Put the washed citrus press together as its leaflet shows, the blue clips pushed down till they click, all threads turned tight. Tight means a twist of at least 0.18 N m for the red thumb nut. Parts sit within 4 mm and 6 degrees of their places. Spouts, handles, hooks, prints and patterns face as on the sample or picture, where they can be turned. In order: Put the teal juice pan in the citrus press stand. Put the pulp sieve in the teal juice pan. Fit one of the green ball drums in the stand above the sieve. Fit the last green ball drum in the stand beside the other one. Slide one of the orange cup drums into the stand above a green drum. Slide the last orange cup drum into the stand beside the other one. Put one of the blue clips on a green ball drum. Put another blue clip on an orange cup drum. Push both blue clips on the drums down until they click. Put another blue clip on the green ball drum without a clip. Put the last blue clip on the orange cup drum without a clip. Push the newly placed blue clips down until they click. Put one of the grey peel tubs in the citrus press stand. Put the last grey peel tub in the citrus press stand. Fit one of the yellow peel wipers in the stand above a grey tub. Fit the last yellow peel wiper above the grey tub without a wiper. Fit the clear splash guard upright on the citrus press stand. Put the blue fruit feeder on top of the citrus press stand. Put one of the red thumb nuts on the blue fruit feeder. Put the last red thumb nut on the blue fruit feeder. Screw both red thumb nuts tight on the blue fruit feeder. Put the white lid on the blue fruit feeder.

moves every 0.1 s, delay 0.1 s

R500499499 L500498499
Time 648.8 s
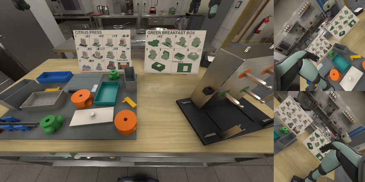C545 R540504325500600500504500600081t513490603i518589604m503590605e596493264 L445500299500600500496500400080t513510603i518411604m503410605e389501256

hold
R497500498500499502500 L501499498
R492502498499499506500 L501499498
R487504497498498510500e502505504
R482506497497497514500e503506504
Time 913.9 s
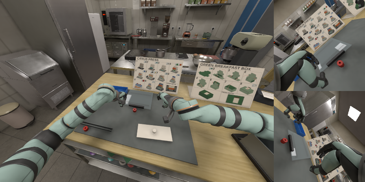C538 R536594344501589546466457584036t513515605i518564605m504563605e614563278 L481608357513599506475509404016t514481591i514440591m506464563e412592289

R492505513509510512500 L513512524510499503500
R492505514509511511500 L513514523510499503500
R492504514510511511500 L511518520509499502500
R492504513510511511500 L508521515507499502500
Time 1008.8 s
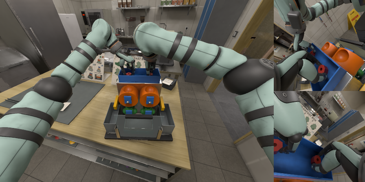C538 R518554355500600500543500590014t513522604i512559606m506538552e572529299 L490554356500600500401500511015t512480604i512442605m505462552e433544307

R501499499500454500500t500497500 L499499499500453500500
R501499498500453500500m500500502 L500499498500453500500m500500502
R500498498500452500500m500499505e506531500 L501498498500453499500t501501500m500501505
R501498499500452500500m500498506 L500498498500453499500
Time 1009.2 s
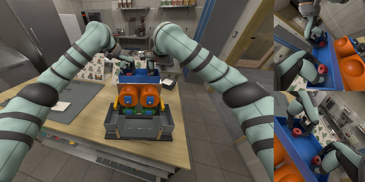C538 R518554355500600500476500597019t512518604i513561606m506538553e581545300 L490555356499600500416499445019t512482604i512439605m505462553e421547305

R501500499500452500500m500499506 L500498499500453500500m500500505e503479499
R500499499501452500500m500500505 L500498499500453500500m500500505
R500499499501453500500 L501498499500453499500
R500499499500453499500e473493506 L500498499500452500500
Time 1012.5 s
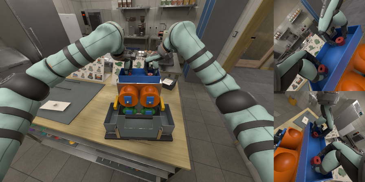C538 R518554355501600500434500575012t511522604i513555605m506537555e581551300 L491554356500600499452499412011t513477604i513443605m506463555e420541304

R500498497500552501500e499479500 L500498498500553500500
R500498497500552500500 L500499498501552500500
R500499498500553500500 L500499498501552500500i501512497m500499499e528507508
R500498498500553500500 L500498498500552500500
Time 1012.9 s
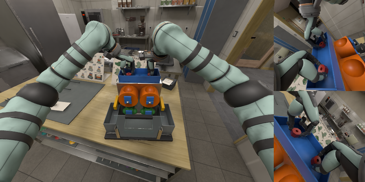C538 R518554355500600500497500600012t511523604i513556605m506538553e581542299 L490554356500600499407500463011t513477604i513444605m506463554e422547305

R500498498499552500500t504509498m500500499 L500499498500553500500
R500498497500541500500 L500499498501541500500
R500498497500520500500 L500498497501519500500
L500498497
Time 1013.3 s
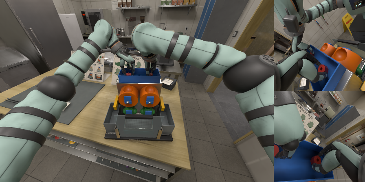C538 R518554355500600500560500580012t512523604i513556605m506538553e568524298 L490554356501600499404501529011t513477604i512444605m506462553e439541307

hold
hold
R499498498500497499500t501504499i501495499 L500498498500497500500t500495499i501505499
R499498498500493500500t499500500i500499500 L500498498500493500500t500499500i500499500
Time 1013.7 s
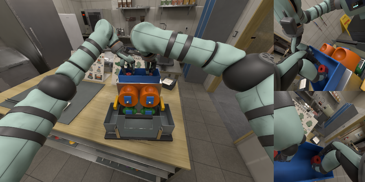C538 R518554355500600500559500581012t513523604i513556605m506538552e568524298 L491554356500600499404500529012t513478604i512444605m506462553e439541307

R500498498500485500500t500499500i500501500e510519504 L499499498500485500500t500501500
R500498498500476500500t500498500i500501500 L499499498500476500500t500501500i500498500
R500499498500466500500t500497500i500501500 L499498498500466500500t501502500i500498500
R500499498500458500500i500501500 L500498498500457500500t501503500i500498500
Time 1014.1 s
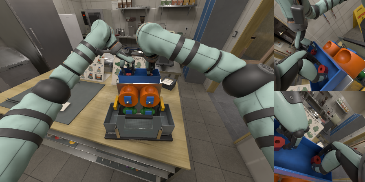C538 R518554355500600500534500594015t512521604i512560606m506538552e573531300 L490555356500600499400500500015t512480605i512441606m506462553e433545307

R501499498500454500500 L500499498500454500500t501504500i500497500e475506495
R501499499500453500500m500500501 L500499498500454500500t500502500
R501499499500453500500t500499500m500499504 L500499499500454500500i500499500m500501504
R501499499500453500500m500500505e498524501 L500498499500454500500m500502506
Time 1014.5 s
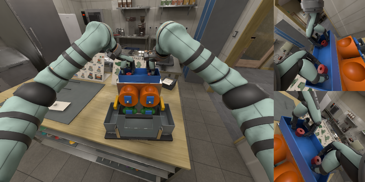C538 R518554355500600500466500594017t512519604i512560606m506537553e581545300 L490554356500600499423499436020t513483605i512438606m506462553e421546305

R500499499500453499500i500501500m500499506 L500498499500453499500m500501506
R500499499500453499500t500499501m500500505 L500498499500453499500m500500505
R500499499500453500500m499500504 L501498498500454500500
R500499498500453500500 L501498498500454500500m500500502e527472501
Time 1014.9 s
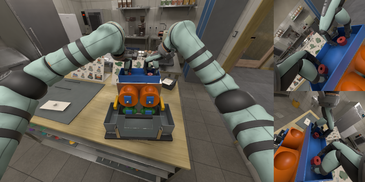C538 R518554355501600499412501548018t512518604i512561606m506536560e579552301 L490555356500600499483499401019t513483605i512438606m506464560e421536303

R501498498501453500500t501500500m500500502 L500498499500453500500
R500498498501456500500 L500498499500456500500m499500501
R499499498501473500500m500500501 L500497498501473500500
L500497498501491500500
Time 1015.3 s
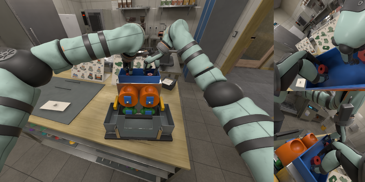C538 R518554355500600500401500484018t513518605i512561606m505536562e567546303 L490555356500600500546499411019t513483605i512438606m505464562e433522302

hold
L500499498500500500500
hold
hold
hold
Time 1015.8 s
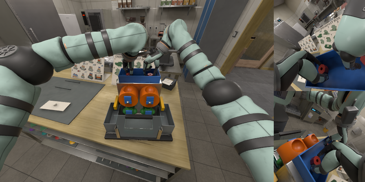C538 R518554355500600501402500482018t513518605i512561606m505536562e565544303 L490555356500600500550500413019t513483605i512438606m505464562e435520302

Rt500505500i500494500 Lt499494500i500507500
hold
Rt500505500i500494500 Lt500495500i500507500
Rt500500499i501494500 Lt500495500i500502500
Rt500503499i501496499 Lt501497499i501506498
Rt500508498i501493498m500500499 Lt501493498i502511497m500500499
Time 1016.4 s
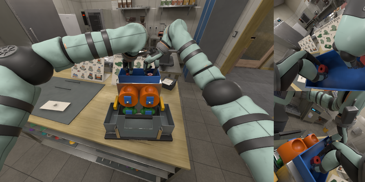C538 R518554355500600501402500482014t513520605i513556606m505536562e565544303 L490555356500600500550500413012t513478605i512442606m505464562e435520302

Rt501513497i501490496m500500497 Lt501489497i502514496m501500497
Ri501489497
R500498498500512500500m500500497 L500498498500512500500m500500497
R500498498500533500500m500500497e521521499 L500499498500533500500m500500497
R501498498500547500500 L500499498500548500500
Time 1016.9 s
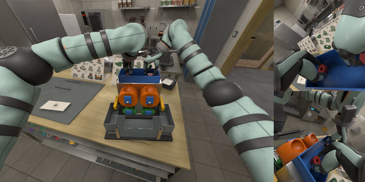C538 R518555355500600500401500489012t513521604i513555605m505537559e567546302 L490555356500600500543500410011t513477605i513444606m506464559e433522302

R501498498500552500500m500500497 L500498498500552499500
R500498498500552500500e522505494 L500498498500552499500m500500497
R500498498501552501500 L500499498500553500500
R500499497500552501500m500500498 L500499498500553500500
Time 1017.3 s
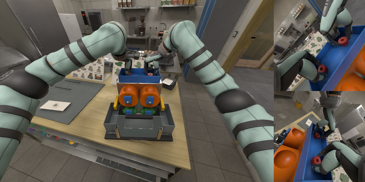C538 R518554355501600500420501560012t512521604i513555605m505537556e580552300 L491554356500600499470499405011t513477605i512444606m506464556e421537303

R500499497500553501500e498478500 L500498498501553500500e509525505
R500498498500553500500 L500499498501552500500m500499499
R500498498500553500500t504510498m500501498 L500499498500553500500
R500499497500553500500 L500498498500553500500
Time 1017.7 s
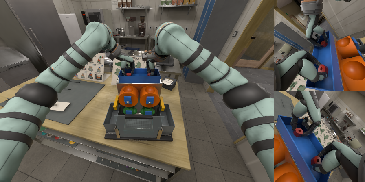C538 R518555355500600500488500599011t511522604i512556606m505537554e580542300 L490555356500600499410500455011t513477605i512444606m506463554e423547305

R500499497500553500500 L500498498500553500500
R500498498500540500500 L500499497501540500500
R500498498500519500500 L500499497501519499500
hold
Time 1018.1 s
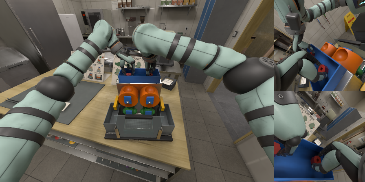C538 R518555355500600501557500582012t513523604i512556606m505538552e569525299 L491555356500600499404501527011t513478605i512444605m506463553e438542307

R499498497499501500500
hold
hold
R499498497500497500500t501505499i501494498 L499498498500497501500t500494499i501506499
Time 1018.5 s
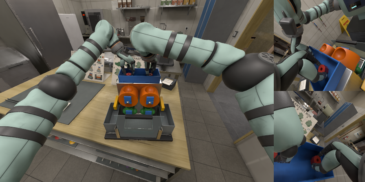C538 R518555355500600500561500579012t513523604i512556606m505538552e568524298 L491555356501600499405501531011t513478605i513444605m506463553e440541307

R499498497500492500500t499500500i500499500 L499498498500492501500t499500500i500501500
R499498498500484500500t500499500i500501500e510519504 L499498498500485500500t500501500i500499500
R499498498500476500500t500498500i500501500 L499499498500477500500t500502500i500499500
R500499498500466500500t500497500i500501500 L499499498500465500500t501502500i500498500
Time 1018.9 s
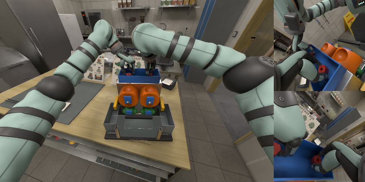C538 R518555355500600500550500587013t513522604i512559606m505538552e570528299 L490555356500600499402500519014t512479605i512443606m506463553e436543307

R500499498500458500500t500497500i501501500 L499499499500457500500t501503500i500498500e471514496
R500499499500454500500t500497500i501502500 L500498499501454500500t501504500i500497499
R501499499500453499500 L500498498501453500500t500502500i500497499
R501498499500453499500m500499503e505531500 L500498498500453499500i500498500m500500502
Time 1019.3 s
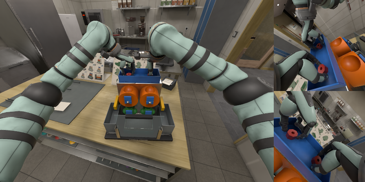C538 R517555355500600500493500600018t513519604i513561606m505538552e580542300 L490555356499600499408499460018t513482605i512440606m506463553e423547305

R501499499500453500500t500499500i500500499m500499506 L501498498500454499500m500500505
R501500499500453500500i500499499m500498506 L501499499500454500500i500501500
R501499499500453500500m500500505 L500498499500453500500m500500505
R500499499500452500500m500500504 L500498498500453499500m500501504
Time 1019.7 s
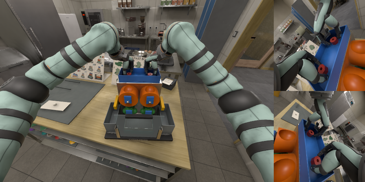C538 R518554355500600500429500570018t513518604i513562605m505536558e581552300 L490555356500600500457499410020t513483605i512438606m506463557e419539304

R500499498500452500500m500501503 L500498498500453499500m500501503
R500498498501453500500 L500498499500453500500m500500502
R500498498501457500500m500500501 L500498499500456500500
R499498498501473500500 L500497499501472500500
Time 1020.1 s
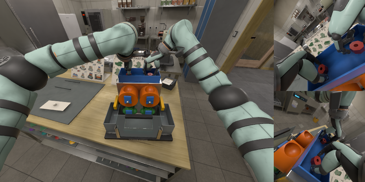C538 R518554355500600500400500505019t513518604i513561605m505537562e571548302 L490555356500600499527499404019t513483605i513439605m506464561e429524303

L500497498
Le503506503
R500499498500500499500 L499499498500500500500
hold
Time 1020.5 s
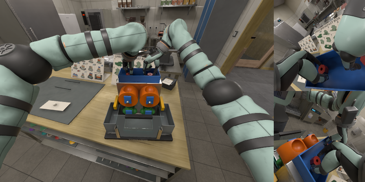C538 R518554355499600500402500481018t513518604i513562605m505536562e565544303 L490554356500600500549500413019t513483605i513439605m506463562e435520302

hold
Rt500502500i500498500 Lt499496500i500503500
R500498498t500504500i500496500 Lt499494500i500505500
Rt500504500i500496500 Lt500494500i500505500
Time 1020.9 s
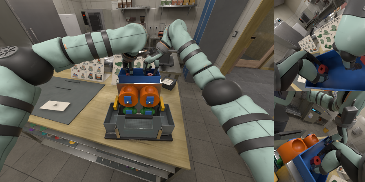C538 R518555355500600500402500481016t513519604i513560605m505536562e565544303 L490555356500600500550500413015t512480605i513441605m506463562e435521302

Rt500501500i500496500 Lt500494500i500505500
Rt500499500i500496500 Lt500498499i500502499
Ri500496500 Lt501494498i501506498m500500499
Rt500501500i500499500 Lt501490497i502510497m500500497
Rt500506499i500496499 Lt501489497i502511497
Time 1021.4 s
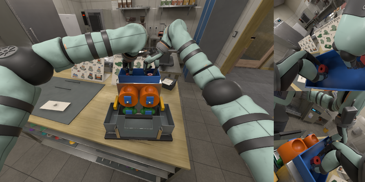C538 R518555355500600500402500481015t513519604i513556605m505536562e565544303 L490555356500600500550500413012t512478605i513443605m506463562e435521302

Rt500510498i501492498m500500497 Li501510498m500500497
Rt501511497i502490497 Lm500500497
R500499498500504500500t501510498 L500498499500504500500
R500499498500522500500t500511498i501490497m500500497e515517499 L500498499499522500500m500500497
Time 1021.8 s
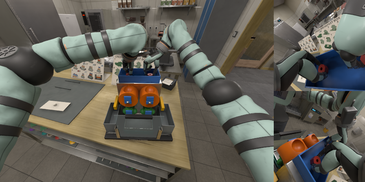C538 R518555355500600500402500481012t513521604i513555605m505536560e565544303 L490555356500600500550500413011t513477604i513444605m506463558e435521302

R500498498500541500500t501511498 L500498498500542499500
R500498498500550500500m500500497 L500499498500551499500
R500499498500551500500e525512494 L500499498500552500500m500500498
R501499498501551500500m500500497 L500498498500552500500
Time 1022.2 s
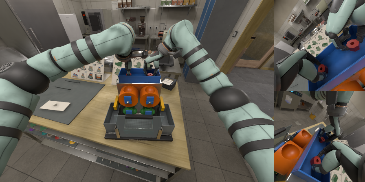C538 R518555355501600500406501533012t511521604i513555605m506536557e576551301 L491555356501600499499499400011t513477604i512444605m506463555e424532303

R501498498500551501500 L500498499500552500500
R500498498500552501500e504483499 L500499498501553500500m500499499
R500499498500552500500 L500499498501553500500
R500499497500551500500t504510498m500501499 L500498498500553500500
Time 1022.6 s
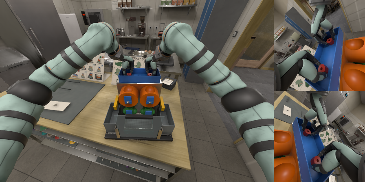C538 R518555355500600500457500590011t511522604i512555605m506536554e582548299 L490555356500600499428500431011t513477604i512443605m506463553e420545304

R500498497500551500500 L500498498500553500500
R500498498500552500500 L500499498501552500500
R500498498500549499500 L500498498501549500500
R500498497500530499500 L500498497501530500500
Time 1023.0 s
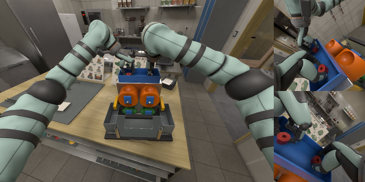C538 R518555355499600500533500594012t512523604i512556605m506537553e574531299 L490555356500600499400500504011t513477604i512443605m506462553e431545306

L500499497501510500500
R500498497500502500500
L500498498500500501500
Lt499490498i502511497
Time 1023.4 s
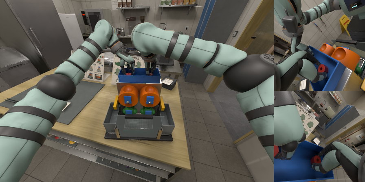C538 R518554355500600501557500582012t513523604i512556605m506537553e569525298 L490555356501600500405501531011t513477604i512444605m506462553e439541307

hold
R499498498
hold
L499498497
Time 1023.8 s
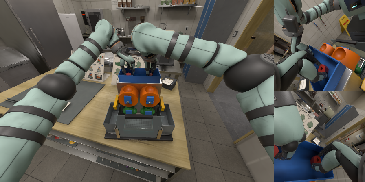C538 R518554355500600501557499582012t513523604i512556605m506537553e569525299 L491555356500600499405500531012t513478605i513444605m506462553e439540307

hold
Rt501508498 L499498497
hold
hold
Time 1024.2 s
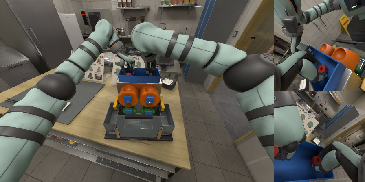C538 R518554355500600500557500582012t513523604i512556605m506537553e569525298 L490554356500600499405500531012t512478605i513444605m506462553e439540307

R499498497500497500500t500504499i501494499e499508503 L499498497500497500500t500495499i501505499
R499498497500493500500t501500500i500500501 L499498497500493500500t501500500i500501500
R499499498500485499500t500499500i500501500 L499498497500485500500t500501500i500499500
R500499498500477499500t500498500i500501499 L498498498500476500500t500501500i500498500
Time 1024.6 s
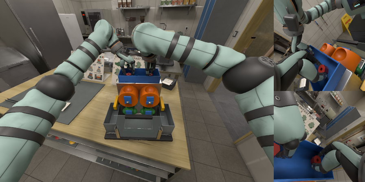C538 R518555354500600500553500585013t513523604i512558606m506537553e570527299 L490555356500600499403500526013t512478605i513443605m506462553e437541307

R499499498499466500500t499497500i500501499 L498499498500466500500t500502500i500498500
R499499498499458500500t500497500i501501500 L499499499500458500500t500503500i500498500e472512495
R501499499500455500500 L500499499500454500500t501503500i500498500
R501499499500454500500e511536500 L500498499500453500500i500499499
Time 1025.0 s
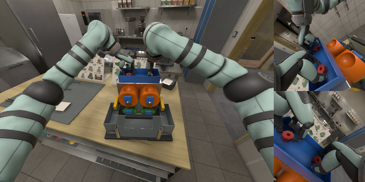C538 R517555355501600500507500600017t513520604i512560605m506537553e578538300 L490555356500600499403499477017t512480605i513439606m506462553e425546306

R501499499500454500500t500498500m500499503 L500498499500453500500t500502500m500500501
R501499499500454500500m500499506 L501498498500453500500t500501500m500501505
R501499499500454500500t499499500m500499506 L501498498500454500500e504479499
R501499498500453500500m500500505 L500499499500453499500i500501501m500501504
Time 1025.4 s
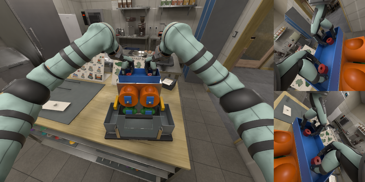C538 R518555355500600500441501581018t513518604i513561605m506536556e581550300 L490555356500600499442499418019t512483605i513438605m506463555e418541303

R500499499500453500500m500500504 L500499499500453499500m500500504
R500499499501454500500 L500498498500453500500m499500504
R500498498501454500500 L500498498500453500500
R500498498501457500500 L500497499501456500500
